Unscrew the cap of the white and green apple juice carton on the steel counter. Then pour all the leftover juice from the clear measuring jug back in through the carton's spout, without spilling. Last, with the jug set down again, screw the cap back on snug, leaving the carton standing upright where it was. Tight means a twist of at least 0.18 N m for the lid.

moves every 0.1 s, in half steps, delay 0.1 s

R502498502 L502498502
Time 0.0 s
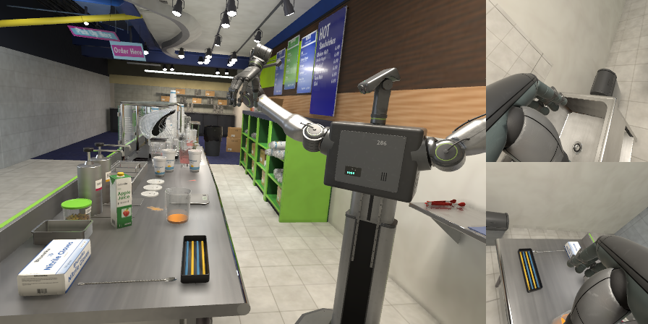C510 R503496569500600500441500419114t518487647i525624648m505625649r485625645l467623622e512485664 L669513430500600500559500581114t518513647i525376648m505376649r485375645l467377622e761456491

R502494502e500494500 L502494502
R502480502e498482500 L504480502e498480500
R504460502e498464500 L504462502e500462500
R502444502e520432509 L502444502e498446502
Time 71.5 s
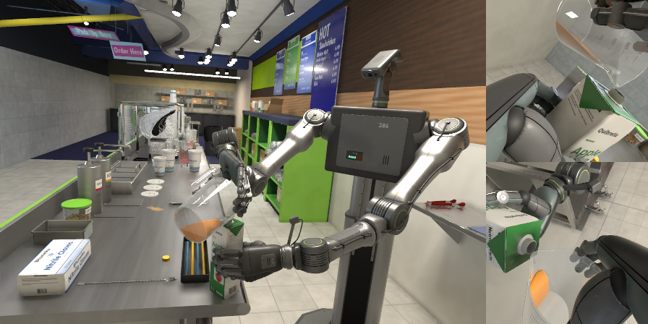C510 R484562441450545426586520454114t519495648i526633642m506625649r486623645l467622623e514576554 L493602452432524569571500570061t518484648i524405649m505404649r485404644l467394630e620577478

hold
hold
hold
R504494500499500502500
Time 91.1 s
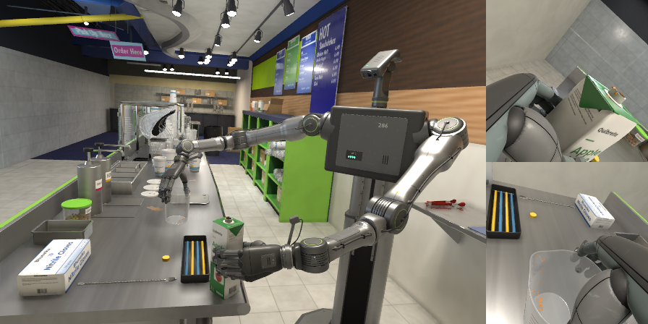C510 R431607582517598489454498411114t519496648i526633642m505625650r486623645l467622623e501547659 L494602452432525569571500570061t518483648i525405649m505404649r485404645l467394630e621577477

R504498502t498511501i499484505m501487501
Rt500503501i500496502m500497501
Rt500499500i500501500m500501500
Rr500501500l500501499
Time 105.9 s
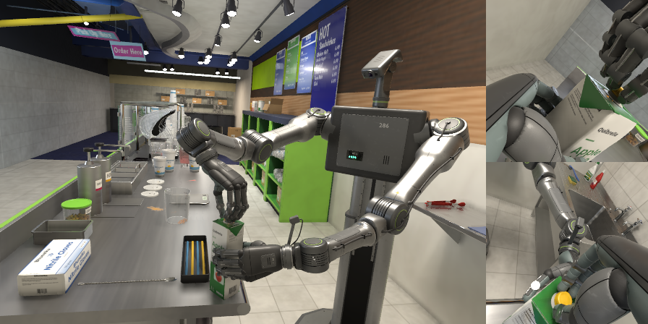C510 R493575453501600500593499463018t518536648i525572650m505573649r486566645l467568630e514535526 L494602452432525569571501570061t518483648i525405649m505404649r485404645l467394630e620577478

R505498504
hold
hold
R505498503499508502500
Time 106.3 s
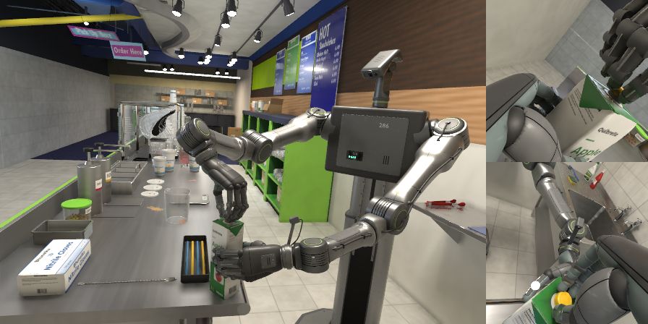C510 R493575453501600500593499463018t517536648i525572650m505573649r486566645l467568630e514535526 L493602452432525569571500570061t518483648i525405649m505404649r485404645l467394630e620577478

R505500503499524502500
R505500503499538502500
R505500503500548500500
R505500503500550500500
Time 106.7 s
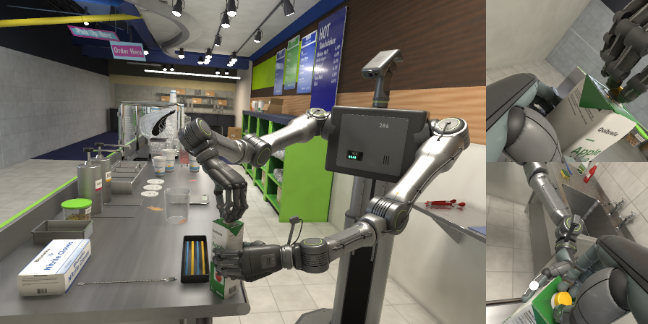C510 R493575453500600500589500454018t517536648i525572650m505573649r486566645l467568630e513540529 L493602452432525569571501570061t518483648i525405649m505404649r485404645l467394630e620577478

R506500501500552500500
R506500501500552500500
R506502501500552500500
R504502500498552499500
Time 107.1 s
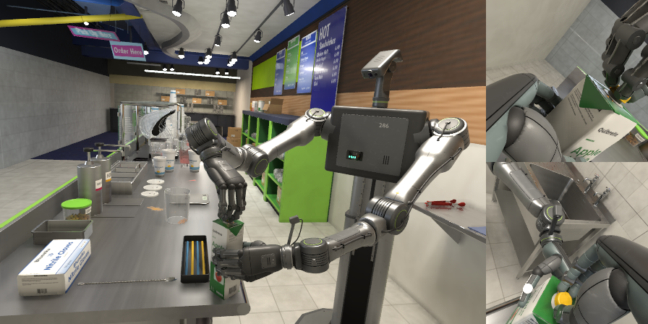C510 R493575453500600500572500431018t517536648i525571650m505573649r486566645l467568630e512551535 L494602452432525569571501570061t518483648i525405649m505404649r485404645l467394630e620577478

R504502500498552499500
R504500502500552500500
R504500500500550500500
R504502500500550500500
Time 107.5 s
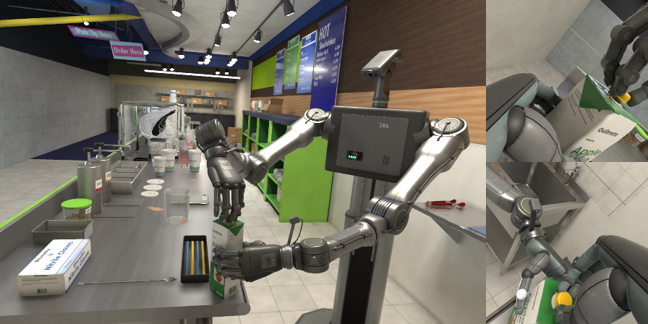C510 R494575453500600499549499413018t516536648i525571650m505573649r486566645l467568630e512559540 L494602452432525569571501570061t518483648i525405649m505404649r485404645l467394630e620577478

R504502500500552500500
R504502500500552500500
R504502500500552500500
R502502501500552500500
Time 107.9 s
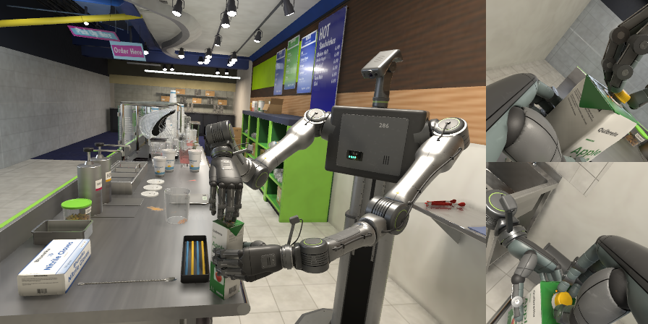C510 R494575453500600499523499403018t516536648i525571650m505573649r486566645l467568630e514565543 L494602452432525569571501570061t518483648i525405649m505404649r485404645l467394630e620577478

R502502501502552501500
R502502501502552501500
R504502500502552501500
R503502499500552500500t504519495m501492497
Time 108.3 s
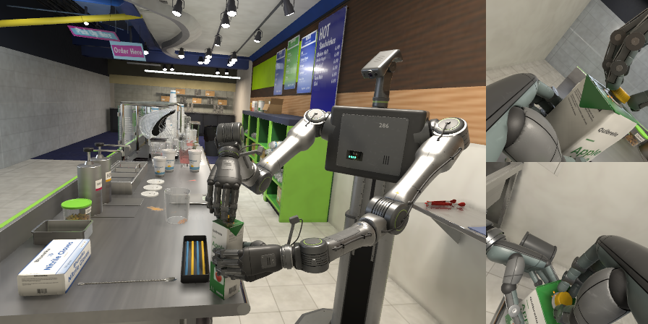C510 R494575453500600499494499400018t516536648i525571650m505573649r486566645l467568630e518570543 L493602452432525569571501570061t518483648i525405649m505404649r485404645l467394630e620577478

R503502499500552500500
R502502501502552501500
R504502502502552501500
R504502502502552501500
